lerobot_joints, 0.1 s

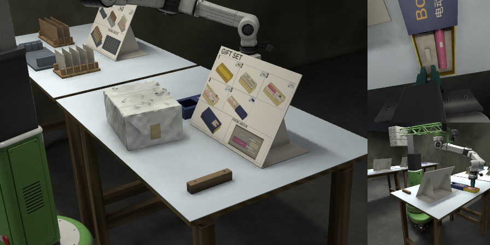R joints -10 76 104 67 -82 -72 138, 825 -254 66, 1 0 -100, 30 95 0, 13. Torso joints 493. Base. Camera -795 -1451 781, 66 64 -40, 68 -73 -6
{"j1.pos": -10.4, "j2.pos": 76.1, "j3.pos": 103.6, "j4.pos": 67.0, "j5.pos": -81.8, "j6.pos": -72.1, "j7.pos": 138.1, "grip.pos": 14, "t1.pos": 492.8, "forward.pos": 0.0, "left.pos": 0.0, "turn_left.pos": 0.0}

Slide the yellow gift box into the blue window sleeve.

{"j1.pos": -6.6, "j2.pos": 75.8, "j3.pos": 102.0, "j4.pos": 54.1, "j5.pos": -85.2, "j6.pos": -71.9, "j7.pos": 147.8, "grip.pos": 14, "t1.pos": 492.1, "forward.pos": -0.1, "left.pos": 0.3, "turn_left.pos": 0.0}
